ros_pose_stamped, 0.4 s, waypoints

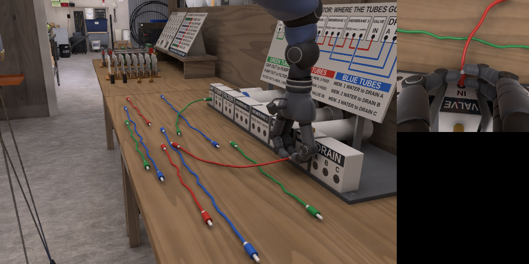R 719 -725 37, -1 0 -100, 21 98 0, 4, tips 0 -15 158, 15 9 162, -15 13 161. Base. Camera 64 -1278 391, 53 79 -32, 83 -56 0
pose: {position: {x: 0.7186, y: -0.7248, z: 0.0371}, orientation: {x: -0.104, y: -0.995, z: -0.001, w: 0.004}}
gripper: {position: 0.0042}
thumb: {thumb_x: 0.0000, thumb_y: -0.0155, thumb_z: 0.1583}
index: {index_x: 0.0152, index_y: 0.0092, index_z: 0.1617}
middle: {middle_x: -0.0152, middle_y: 0.0132, middle_z: 0.1610}
base: {forward: 0.0000, left: 0.0000, turn_left: 0.000}

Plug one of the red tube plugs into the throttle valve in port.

pose: {position: {x: 0.7311, y: -0.7288, z: 0.0379}, orientation: {x: -0.100, y: -0.995, z: 0.002, w: -0.004}}
gripper: {position: 0.0000}
thumb: {thumb_x: 0.0000, thumb_y: 0.0008, thumb_z: 0.1488}
index: {index_x: 0.0152, index_y: -0.0069, index_z: 0.1522}
middle: {middle_x: -0.0152, middle_y: -0.0014, middle_z: 0.1525}
base: {forward: -0.0001, left: 0.0001, turn_left: 0.000}
